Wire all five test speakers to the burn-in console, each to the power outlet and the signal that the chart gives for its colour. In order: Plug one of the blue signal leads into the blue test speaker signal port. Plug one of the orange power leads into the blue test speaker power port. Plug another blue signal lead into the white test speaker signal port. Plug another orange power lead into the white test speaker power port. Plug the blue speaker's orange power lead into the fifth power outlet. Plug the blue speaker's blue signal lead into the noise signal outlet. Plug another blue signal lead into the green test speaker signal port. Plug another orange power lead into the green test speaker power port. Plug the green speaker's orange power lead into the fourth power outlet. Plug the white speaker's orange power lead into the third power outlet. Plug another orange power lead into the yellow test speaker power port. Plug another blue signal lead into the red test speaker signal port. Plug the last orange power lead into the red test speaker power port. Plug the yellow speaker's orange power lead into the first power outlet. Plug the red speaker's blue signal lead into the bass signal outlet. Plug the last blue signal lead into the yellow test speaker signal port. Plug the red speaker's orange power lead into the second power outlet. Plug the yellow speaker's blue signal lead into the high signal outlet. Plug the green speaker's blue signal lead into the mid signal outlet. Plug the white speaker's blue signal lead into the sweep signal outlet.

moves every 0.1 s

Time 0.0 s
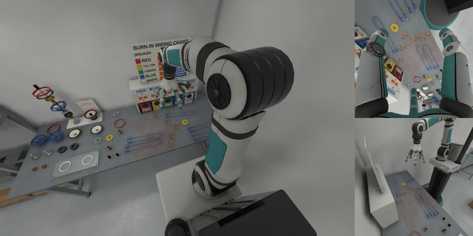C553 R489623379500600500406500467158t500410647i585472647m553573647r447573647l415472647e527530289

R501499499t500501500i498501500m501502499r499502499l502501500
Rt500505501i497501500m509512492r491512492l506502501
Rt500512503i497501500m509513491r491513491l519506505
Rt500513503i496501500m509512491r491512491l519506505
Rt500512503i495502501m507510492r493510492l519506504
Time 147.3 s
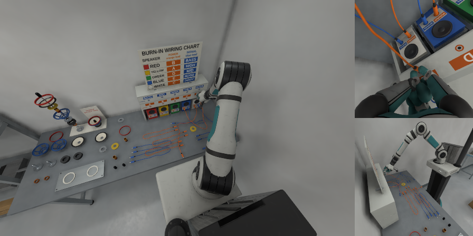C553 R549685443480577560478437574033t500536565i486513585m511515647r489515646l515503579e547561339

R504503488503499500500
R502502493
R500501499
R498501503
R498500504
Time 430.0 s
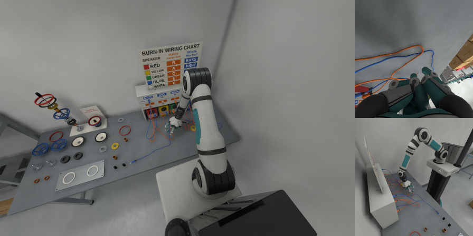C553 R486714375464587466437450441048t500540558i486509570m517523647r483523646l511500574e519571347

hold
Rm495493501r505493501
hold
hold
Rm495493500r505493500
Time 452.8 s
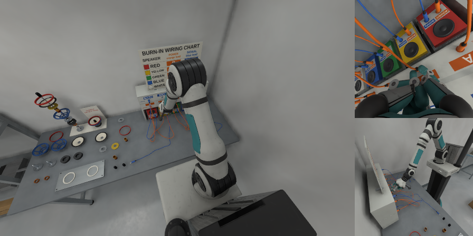C553 R471685418481572567477431568036t500540557i486509569m513514646r488514645l511500573e507554328

Rm505507499r495507499
Rm505508500r495508500
Rm503507500r496507501
Rr498505502
Rm500502500
hold
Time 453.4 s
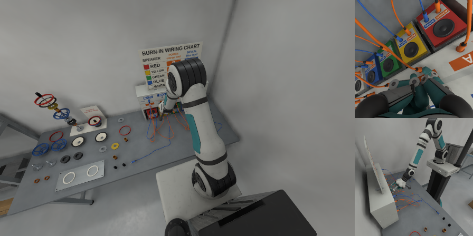C553 R471685418481572567477431568049t500541557i486509569m517523646r483523646l511500573e507554328

Rm499500500
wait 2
R502498498
R502496496
R504492492
R505488487
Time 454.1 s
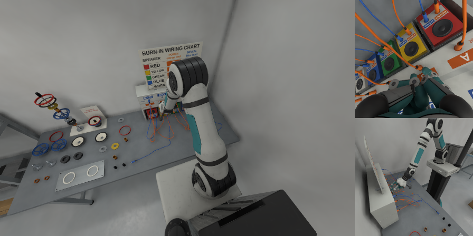C553 R472683416481572567477431568049t500541557i486509569m517523646r483523646l511500573e508552326

R505484479500499500500
R503483472500497499500
R498489465500493498500
R491499459500488496500
R483509456499483495500
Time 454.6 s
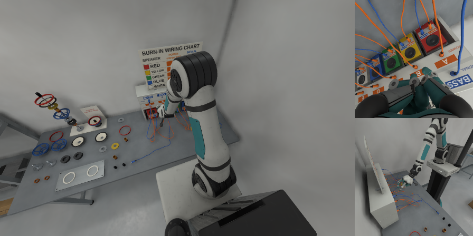C553 R470679399475573564465432564049t500541557i486509569m517523646r483523646l511500573e509544317

R476516454499479495500
R473521454499478495500
R473522453498477496500
R472521454498476497500
R472521453498476498500
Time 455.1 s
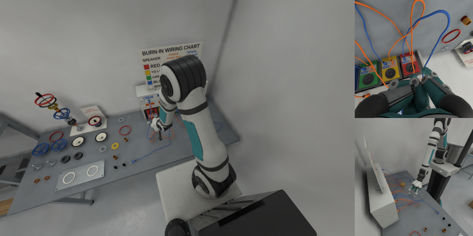C553 R454690374458577548436437545049t500540557i486509569m517523646r483523646l511500573e503546315

R472521454497476499500t500498522
R472522454497476499500
R472522454497476500500
R471522454496475500500
R471521455496475501500
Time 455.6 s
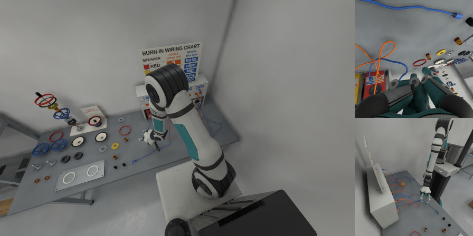C553 R438702349444580522421440516049t500540557i486509569m517523646r483523646l511500573e492553317

R471521455496475502500
R470522455496475502500
R470522456496475502500
R473519460496477502500
R478516466497480502500
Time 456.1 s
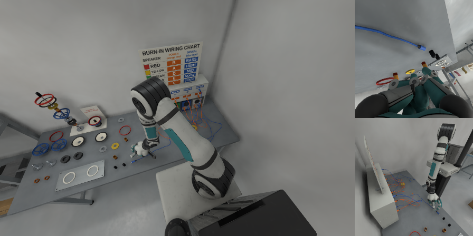C553 R423714325439579491422439486049t500541557i486509569m517523646r483523646l511500573e479564318

R484512475498485502500
R490507484498491502500
R496502493499496501500
hold
hold
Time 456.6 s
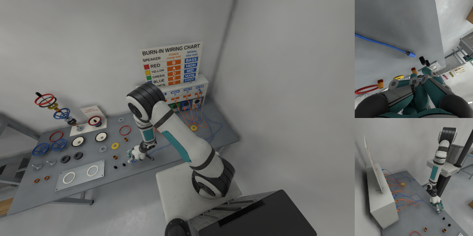C553 R419717319439578483425437478049t500540557i486509569m517523646r483523646l511500573e475568317

R502504500500497500500
R504510500500494500500
R505517501499492500500
R505521501499492500500
R504520501500494500500
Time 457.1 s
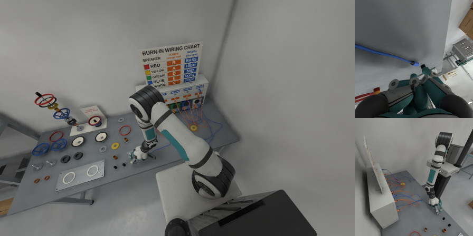C553 R421725320442578475428437470049t500540557i486509569m517523646r483523646l511500573e473575322

R503515500
R502509500
R501504499500499500500
hold
R501500500
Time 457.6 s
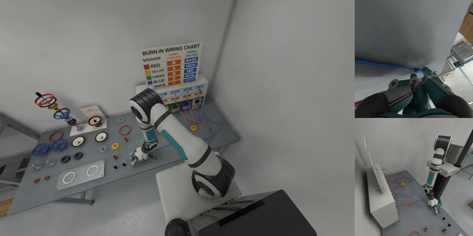C553 R421728320443578474429437469049t500541557i486509568m517523646r483523646l511500573e472580324

hold
hold
Rm495493501r505493501
Rm494492499
Rm492489496r508490496
Rm491487493r510487493
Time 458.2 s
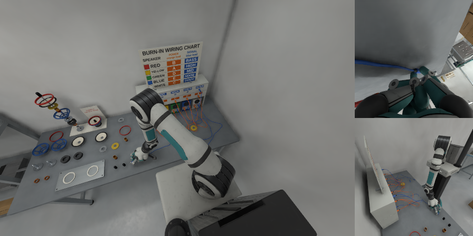C553 R421728320442578474429437469040t500541557i486509569m512517646r487518647l511500573e472580324

Rm490486491r511486491
R502500499m490487490r511487490
Rm489488490r512488490
Rm487490490r514490490
Rm485493491r516492490
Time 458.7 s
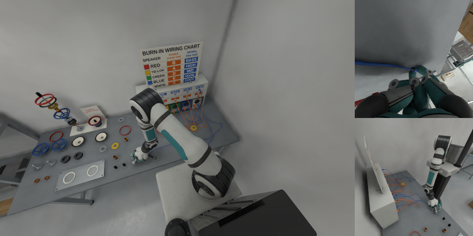C553 R421728320442577474429437469029t500540557i486509569m511508642r489509642l511500573e472579324

Rr517494490
hold
hold
R502499499m484493491
R502496499
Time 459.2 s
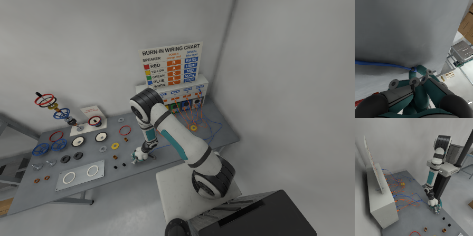C553 R421728320442578474429437469028t500540557i486509569m511507641r490508642l511500573e472579324

R502488500500501500500
R503478501500502500500
R508468504500504499500
R513462507499507499500
R519459513498511498500
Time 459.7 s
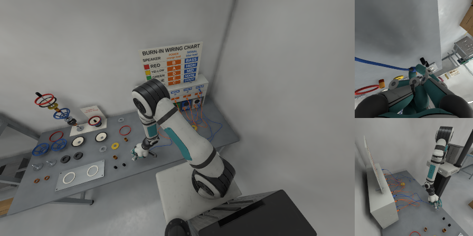C553 R425713322441578478426438476027t500541557i486509568m511504640r490508641l511500573e478567321

R525460517497514497500
R532464522496517497500
R536469525496519497500
R539474526495521497500
R541477527495522497500
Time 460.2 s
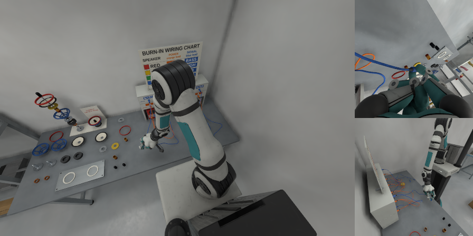C553 R442697336441580493419441507027t500541557i486509569m511504640r490508641l511500573e497550317

R542479528496523498500
R542478529497523499500
R542478529497523499500
R541479530497522499500
R538479532498522500500
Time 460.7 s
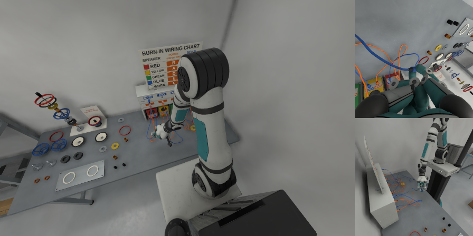C553 R464685352443581512429444543027t500540557i486509569m511504640r490508641l511500573e514540312

R536479534499522500500
R533480537500521501500
R531480539501520502500
R530480541501520502500
R529480542501519502500
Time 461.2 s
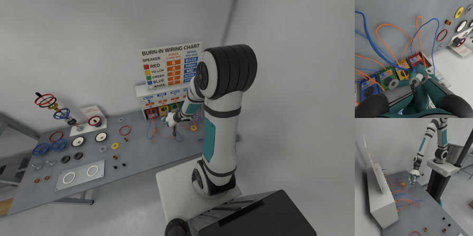C553 R480675373449579532452442566027t500541557i486509569m511504640r490508641l511500573e524536306

R528481543501519502500
R528481543501518503500
R527482543501517503500
R526485544501517503500
R523490546501516503500
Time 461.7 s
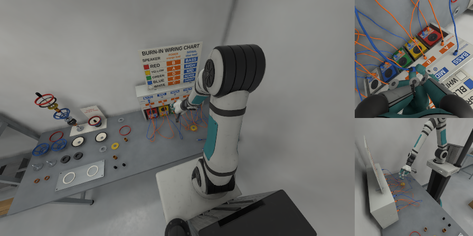C553 R494666398457577548479440577027t500541557i486509568m511503640r490508641l511500573e529536307

R520495547500515503500
R515499545500512503500
R509501542500509502500
R503501534500506501500
R499500525
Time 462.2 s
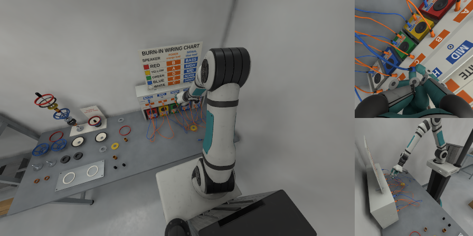C553 R500667419463576554494440580026t500540557i486509569m511503640r490508641l511500573e529542318

R498499516
R498498509
R499498504
hold
hold
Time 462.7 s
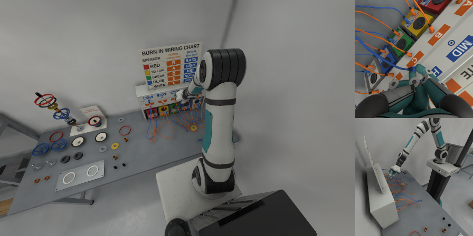C553 R499667423463575554494440580026t500540557i486509569m511503640r490508641l511500573e529543321

hold
hold
hold
hold
R500499500499503502500
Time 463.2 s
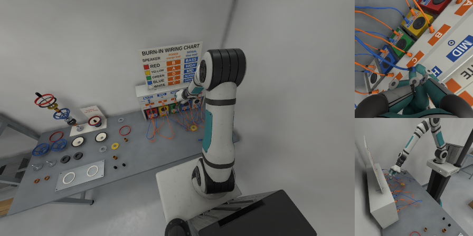C553 R499667423463575555495440580027t500541557i486509568m511503640r490508641l511500573e529543321

R500499501497505504500
R499499503495507505500
R499499504494509506500
R498499503494509506500
R498498503494509506500
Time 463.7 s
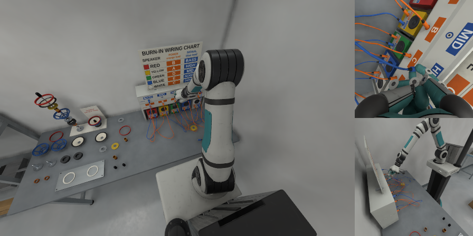C553 R498667425464577553512448585027t500541557i486509568m511503640r490508641l511500573e528544322

R498498504494509506500
R499499504494509506500
R499499504495507505500
R499498504496506504500
R499498505
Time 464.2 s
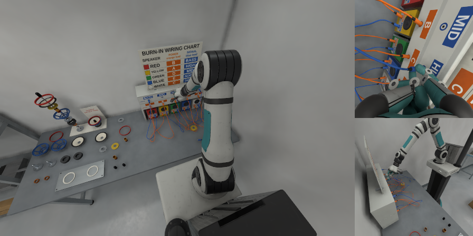C553 R497666428464578550528458586026t500540557i486509569m510503640r490508641l511500573e528545324

R498499505499501501500
R498499505
R499499505
R499497506
R499497505
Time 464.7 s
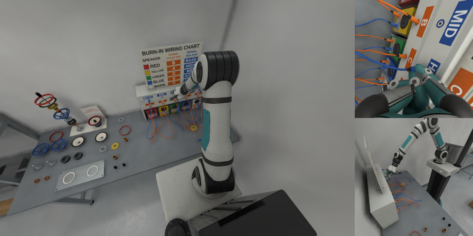C553 R496666431464579550529459586026t500541557i486509568m510501639r490507640l511500573e527547326

R499498504
hold
hold
hold
hold
hold
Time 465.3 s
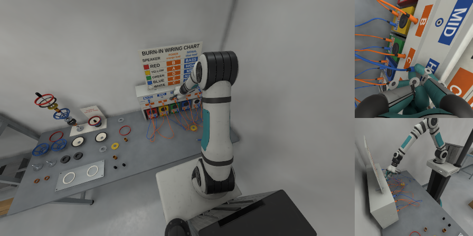C553 R495666432464579550529459586025t500540557i486509569m510500638r490506640l511500573e527547326

hold
hold
hold
R500498501
R499497503
R498497504
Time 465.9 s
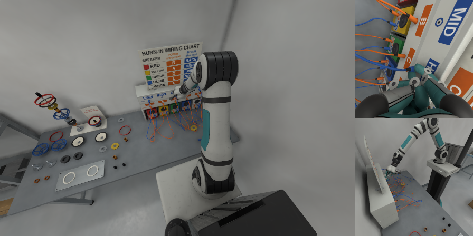C553 R495666432464579550529459586025t500540557i486509569m509499638r489506640l511500573e527547327

R498497505
R498497505
R498497505
R499498503500500500500
R499499500501500501500t500498521m488506497
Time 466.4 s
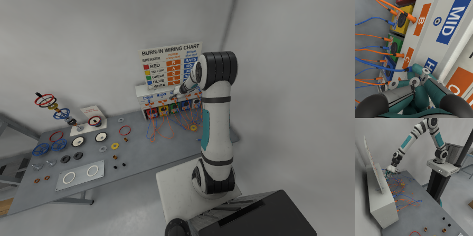C553 R495665433464578551529458586025t500540557i486509569m507496636r488505640l511500573e527547327

R500499498503501502500
R500500498506502503500
R499499498507503503500r518497492
R500499497507503502500
R500499498506502500500
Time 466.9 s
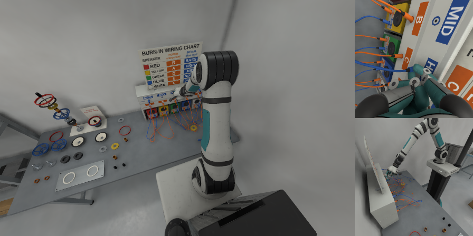C553 R495666432463572559534451580025t500540557i486509568m508498637r489506641l511500573e527547325

R501498499
R501497499501500500500
hold
hold
Rm492503499r510498495
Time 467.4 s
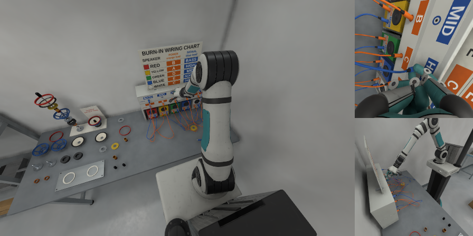C553 R495666432464570561535449579025t500540557i486509568m508498637r489507641l511500573e527546325

Rm505511504r496508500
Rm503511504r497508500
Rm501512503r498509500
Rm505514506r497507502
R501500500m507516508r498502502
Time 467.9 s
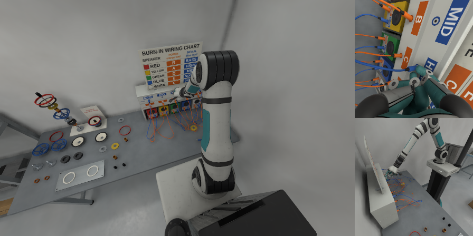C553 R495665432463570561534449579032t500540557i486509568m509507639r487516641l511500573e527546325

Rm509515508r499500502
Rm510515508r500498501
Rm511515507
Rt500497522m511515507
Rm511515507
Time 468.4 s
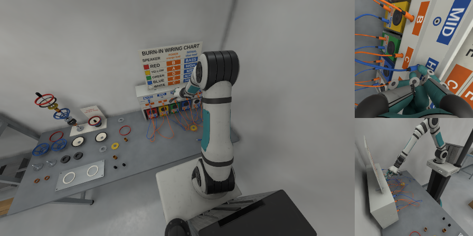C553 R495666432463570561534449579035t500540557i486509568m513509643r486515643l511500573e527546325

Rm511515507
Rt500498522
hold
Rm509514505
R499498503500499499500m508513504
R499498502501497497500m507513504
R499498502502495494500m507513504
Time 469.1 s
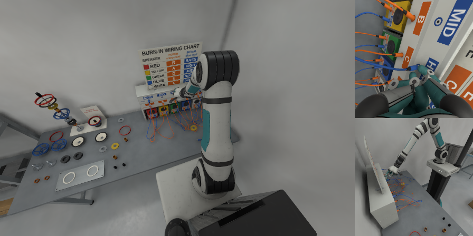C553 R495666431464570561531447579036t500541557i486509568m512510643r486515643l511500573e527546325

R499499501502493492500
R499499501502492491500m509513505
R499499500503491490500m512512505
R499499500503491490500m515511506
R499500500503491490500m517511506
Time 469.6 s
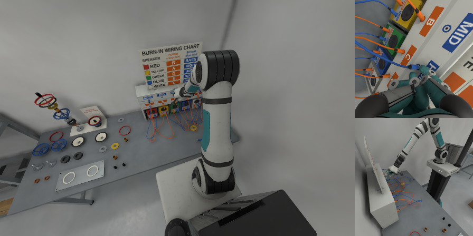C553 R496665431466572560509439579039t500541557i486509568m517513644r486515643l511500573e526546324

R499500500502492490500m515509505
R499500500502492490500m509508504
R499500499503492491500m501506502
R500500497503492492500m491504500
R501501494502494493500m490503499
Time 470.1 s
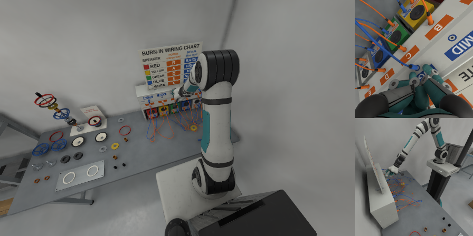C553 R496665430469574559488435575043t500540557i486509568m520518647r486515643l511500573e526545323

R503502489m492502499
R505502485m496501499r501500501
R506503485r502500502
R505503488r503499502
R503503492r503499502
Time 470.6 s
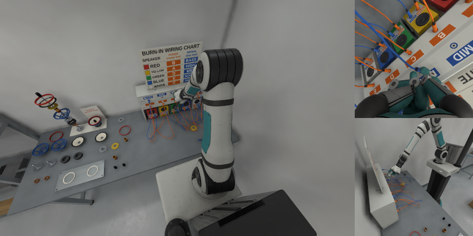C553 R498667424470575559486435575040t500540557i486509568m514520646r488515645l511500573e526543321

R502503496r502499502
R501502498
hold
hold
Rm496498501
Rm497496501
